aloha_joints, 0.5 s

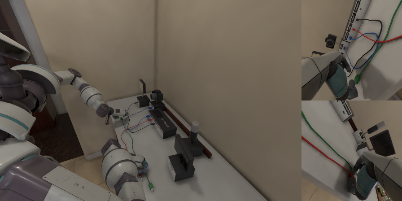R joints 74 38 -111 128 13 -108 90, 462 -145 3, 6 -47 -88, 100 -3 9, 0, tips 23 44 133, 27 72 135, 9 54 93. L joints 48 75 -82 133 -3 -86 66, 451 425 38, 8 59 -80, -99 -1 -10, 17, tips 24 -32 133, 25 -84 135, 8 -54 92. Torso joints 557. Base. Camera 362 -608 805, 30 81 -51, 94 -35 -1
[0.837, 1.311, -1.425, 2.322, -0.052, -1.504, 1.152, 0.14, 0.024, -0.032, 0.133, 0.025, -0.084, 0.135, 0.008, -0.054, 0.092, 1.293, 0.659, -1.933, 2.227, 0.222, -1.893, 1.578, 0.00, 0.023, 0.044, 0.133, 0.027, 0.072, 0.135, 0.009, 0.054, 0.093, 0.557, 0.000, 0.000, 0.000]

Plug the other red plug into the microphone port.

[0.839, 1.312, -1.423, 2.323, -0.052, -1.504, 1.152, 0.14, 0.024, -0.032, 0.133, 0.025, -0.084, 0.136, 0.008, -0.054, 0.092, 1.291, 0.658, -1.938, 2.223, 0.222, -1.891, 1.576, 0.00, 0.026, 0.054, 0.128, 0.029, 0.061, 0.130, 0.009, 0.054, 0.086, 0.557, 0.000, 0.000, 0.000]
